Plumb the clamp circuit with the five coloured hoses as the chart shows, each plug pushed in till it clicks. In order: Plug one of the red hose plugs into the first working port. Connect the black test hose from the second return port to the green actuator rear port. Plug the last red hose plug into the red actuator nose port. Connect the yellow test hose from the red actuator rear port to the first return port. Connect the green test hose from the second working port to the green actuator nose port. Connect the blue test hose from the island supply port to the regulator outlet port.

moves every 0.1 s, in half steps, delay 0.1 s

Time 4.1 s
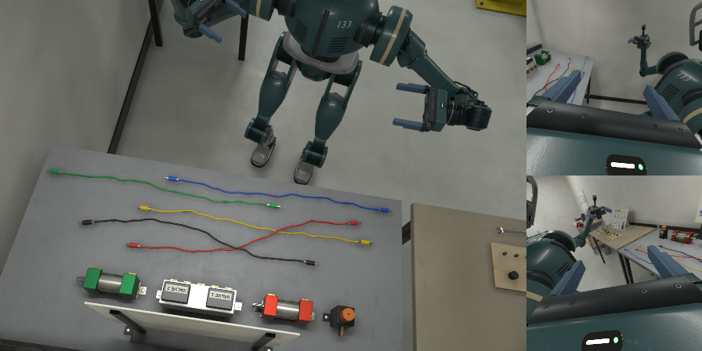C564 R502743491582507443442504418110e466808553 L614739430403511521521501598110e693785466

hold
R500496500 L500496500
R500484500e500484500 L500484500e500484500
R500468500e502468501 L500468500e500468500
R500454500e498454499 L500454500e500454500
R500446500e492448498 L500446500e501448496
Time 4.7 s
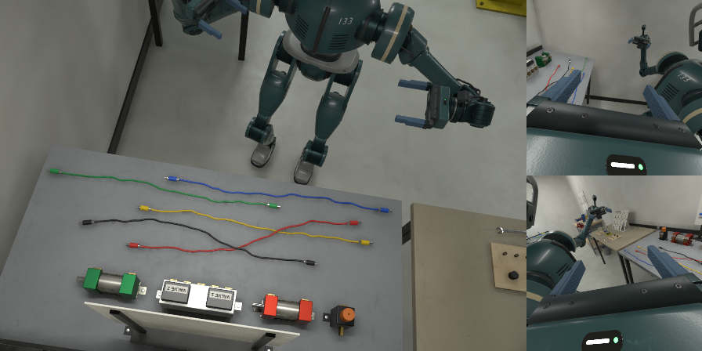C564 R502737491582507443442504418110e466802553 L614733430403511521521501598110e694778466

R500450500e494452498 L500450500e501452498
R500456500e498456499 L500456500e500456500
R500462500e502462501 L500462500e499460502
R500462500e502462501 L500462500e499462502
R500460500e500460500 L500460500e500460500
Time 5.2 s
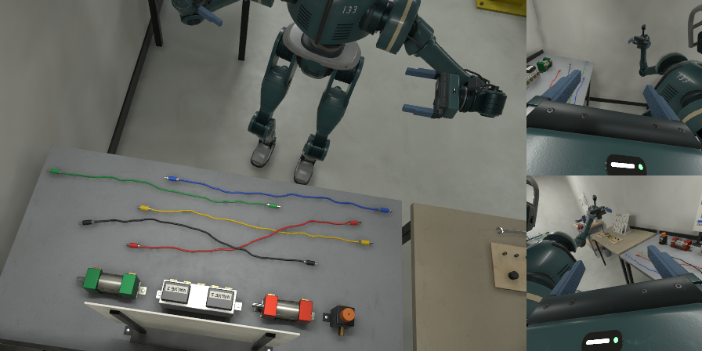C564 R502725491582507443442504418110e465790553 L614721430403511521521501598110e694766466

R500460500e500460500 L500460500e500460500
R500468500e506466502 L500468500e499466502
R500482500e510480503 L500482500e497480503
hold
hold
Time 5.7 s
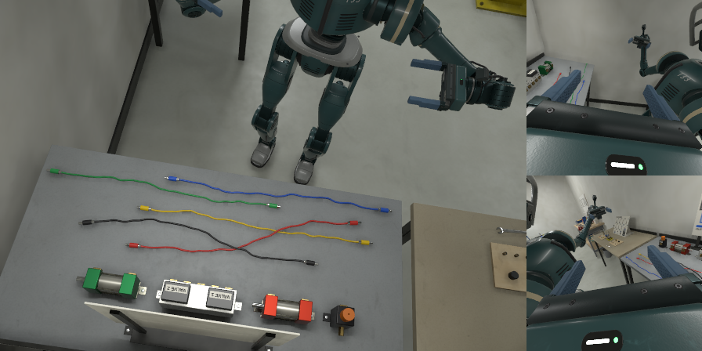C564 R502718491582507443442504418110e466783553 L614714430403511521521501598110e693760466

hold
hold
hold
B502499501
B506495502
B512491504
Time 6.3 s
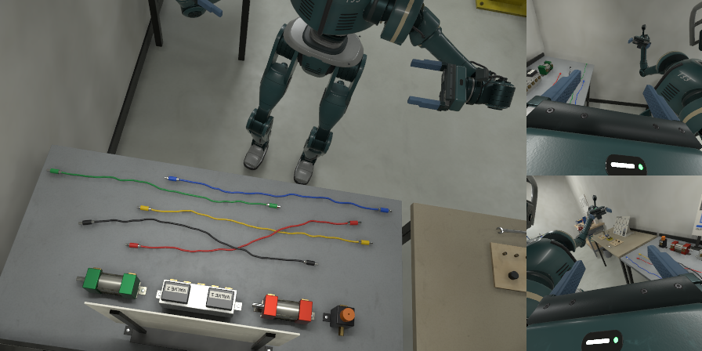C564 R502718491582507443442504418110e465783552 L614714430403511521521501598110e693760466

B519486507
B526482509
B531478511
B536474513
B540471515
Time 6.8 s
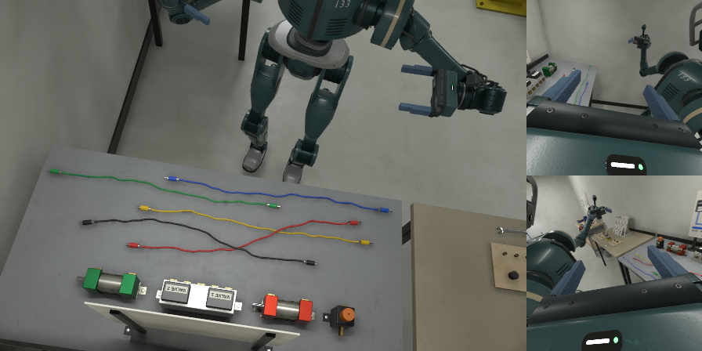C564 R491718480583507445445504417110e450783538 L604714422402511518518501598110e680760460

B544468516
B548466517
B550464518
B552463519
B552463519
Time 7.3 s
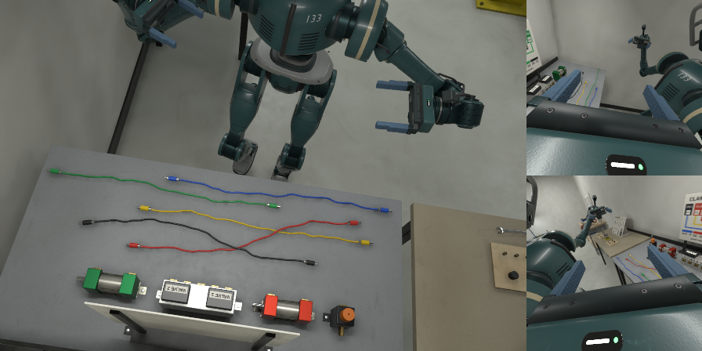C564 R469718457587507451450504413110e424783512 L585714407401511512512501599110e659760449

B553463519
B552464519
B550464518
B547466517
B544468516
